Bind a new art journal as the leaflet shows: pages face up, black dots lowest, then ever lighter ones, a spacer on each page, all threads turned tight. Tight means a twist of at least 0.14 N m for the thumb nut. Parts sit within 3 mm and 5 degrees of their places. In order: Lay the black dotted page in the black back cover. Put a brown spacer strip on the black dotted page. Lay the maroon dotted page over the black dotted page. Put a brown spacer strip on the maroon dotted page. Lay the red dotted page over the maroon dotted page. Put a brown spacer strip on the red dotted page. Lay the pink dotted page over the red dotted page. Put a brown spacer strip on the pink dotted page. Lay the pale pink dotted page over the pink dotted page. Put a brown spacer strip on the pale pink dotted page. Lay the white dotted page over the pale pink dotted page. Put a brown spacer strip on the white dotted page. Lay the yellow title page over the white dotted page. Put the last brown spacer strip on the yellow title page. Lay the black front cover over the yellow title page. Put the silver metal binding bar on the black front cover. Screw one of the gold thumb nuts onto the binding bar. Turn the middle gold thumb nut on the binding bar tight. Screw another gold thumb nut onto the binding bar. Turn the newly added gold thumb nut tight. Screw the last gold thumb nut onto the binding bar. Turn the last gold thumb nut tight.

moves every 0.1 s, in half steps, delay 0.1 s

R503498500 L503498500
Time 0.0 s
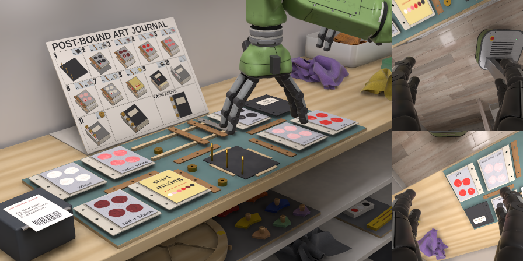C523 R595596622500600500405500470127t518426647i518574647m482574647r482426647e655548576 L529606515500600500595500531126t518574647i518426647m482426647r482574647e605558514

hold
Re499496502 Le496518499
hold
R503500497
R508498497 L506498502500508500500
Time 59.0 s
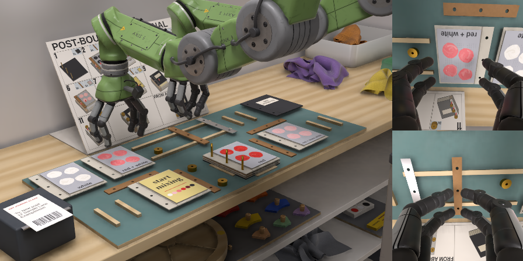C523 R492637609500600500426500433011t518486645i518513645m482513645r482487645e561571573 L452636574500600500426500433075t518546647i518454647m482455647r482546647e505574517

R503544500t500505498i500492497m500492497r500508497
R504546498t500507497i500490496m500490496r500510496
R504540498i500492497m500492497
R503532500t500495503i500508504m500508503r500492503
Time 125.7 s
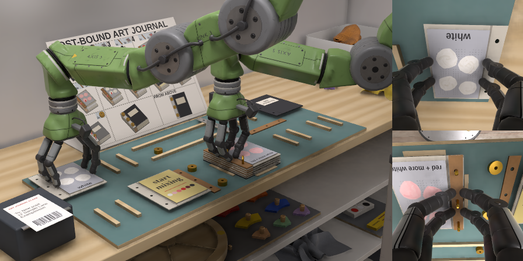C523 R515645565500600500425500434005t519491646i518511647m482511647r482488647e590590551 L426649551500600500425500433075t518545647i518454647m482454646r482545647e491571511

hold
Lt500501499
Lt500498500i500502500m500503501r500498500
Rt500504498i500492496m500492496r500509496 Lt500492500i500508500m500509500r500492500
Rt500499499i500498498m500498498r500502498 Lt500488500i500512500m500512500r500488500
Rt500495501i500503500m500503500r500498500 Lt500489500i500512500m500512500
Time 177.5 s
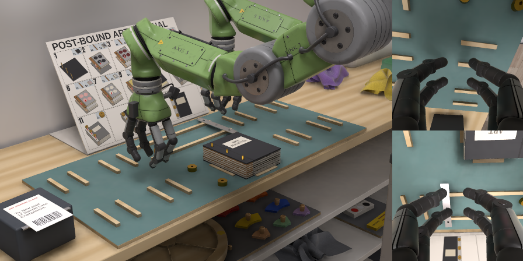C523 R514633612500600499426500433022t518479647i518516647m482517647r482483647e578581569 L472637543500600501574500433031t518524647i518476647m482476647r482524647e529574490

R489510559t500502500i500498500m500497500r500502500
R489510556t500502499i500498499m500498499r500502499
R492508543t500507498i500495498m500495498r500504498
R496504526t500501500i500501500m500501500r500500501
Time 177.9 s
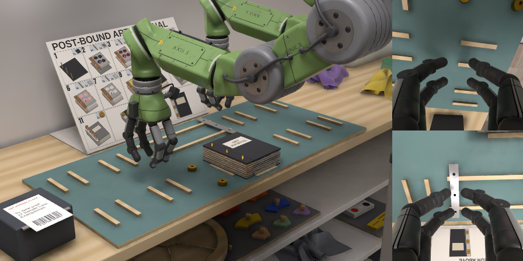C523 R511636624501600499426500433013t518484646i518513646m482513646r482487646e573577577 L472637543500600500574500433031t518524647i518476647m482476647r482524647e529574490

R499500510t500500501i500502501r500498501
hold
hold
Ri500501500
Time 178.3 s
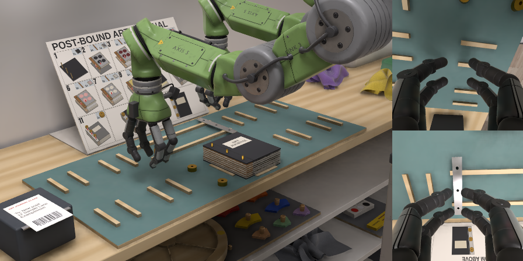C523 R511636626500600500426500433013t518485647i518513646m482514646r482486646e572576579 L472637542500600500574500433031t518524647i518476647m482476647r482524647e529574490

R501502498
R500516500
R500532500
R500544500
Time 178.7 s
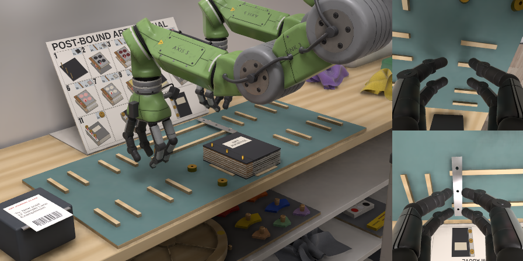C523 R511639627500600500426500433014t518485647i518514646m482514646r482486647e571576579 L472637542500600500574500433031t518524647i518476647m482476647r482524647e529574490

R503548500
R503542500502500501500
R503534500
R503522497
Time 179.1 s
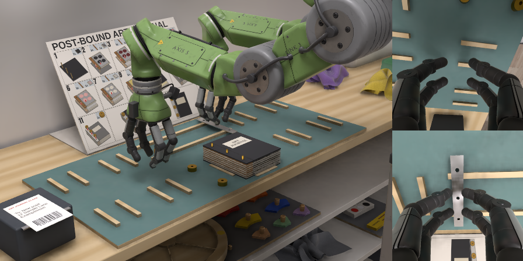C523 R511648627500600500426500433014t518485647i518514646m482514646r482486647e571578579 L472637543500600500574500433031t518524647i518476647m482476647r482524647e529574490

R501510498
R501504498
hold
hold
